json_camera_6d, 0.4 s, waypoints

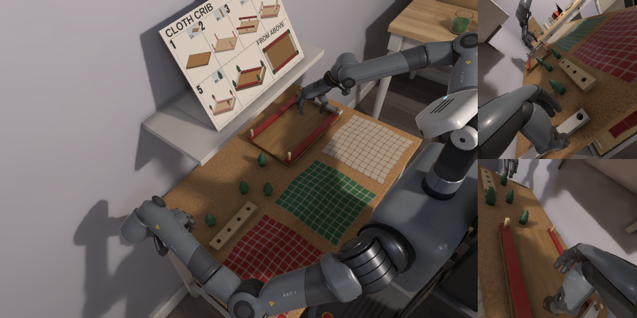R 281 -187 1370, 8 63 77, -99 -2 13, 56, tips 17 10 123, 27 83 125, 6 83 125, -13 40 66. L -184 242 1144, 4 61 79, -65 62 -44, 42, tips 17 -17 123, 26 -76 125, 6 -76 125, -13 -40 67. Base. Camera 1058, -9 -63 -77
{"right": {"position": [0.281, -0.187, 1.370], "rotation": [-0.099, 0.776, -0.622, -0.991, -0.024, 0.128], "gripper": 0.056, "thumb": [0.017, 0.010, 0.123], "index": [0.027, 0.083, 0.125], "middle": [0.006, 0.083, 0.125], "ring": [-0.013, 0.040, 0.066]}, "left": {"position": [-0.184, 0.242, 1.144], "rotation": [0.761, 0.497, -0.417, -0.648, 0.619, -0.443], "gripper": 0.042, "thumb": [0.017, -0.017, 0.123], "index": [0.026, -0.076, 0.125], "middle": [0.006, -0.076, 0.125], "ring": [-0.013, -0.040, 0.067]}, "base": [0.000, 0.000, 0.000]}

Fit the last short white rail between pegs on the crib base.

{"right": {"position": [0.281, -0.187, 1.370], "rotation": [-0.097, 0.776, -0.623, -0.992, -0.022, 0.126], "gripper": 0.056, "thumb": [0.017, 0.010, 0.123], "index": [0.027, 0.083, 0.125], "middle": [0.006, 0.083, 0.125], "ring": [-0.013, 0.040, 0.066]}, "left": {"position": [-0.183, 0.262, 1.162], "rotation": [0.760, 0.496, -0.420, -0.649, 0.615, -0.447], "gripper": 0.042, "thumb": [0.017, -0.017, 0.123], "index": [0.026, -0.076, 0.125], "middle": [0.006, -0.076, 0.124], "ring": [-0.013, -0.040, 0.067]}, "base": [0.000, 0.000, 0.000]}
